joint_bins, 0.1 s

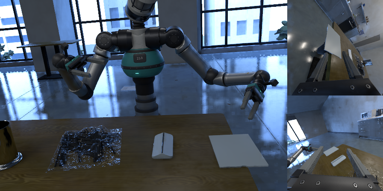R joints 16 24 21 124 -86 80 -11, 401 -137 301, 49 86 -10, 80 -49 -35, 80. L joints -5 36 48 79 -88 83 -9, 375 463 77, 79 -47 -39, 9 -55 83, 48. Torso joints 169. Camera 1384 190 514, -94 -14 -32, -11 99 -9

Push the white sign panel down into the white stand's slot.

128 128 128 128 128 128 128 255 129 125 131 118 134 129 126 154 128
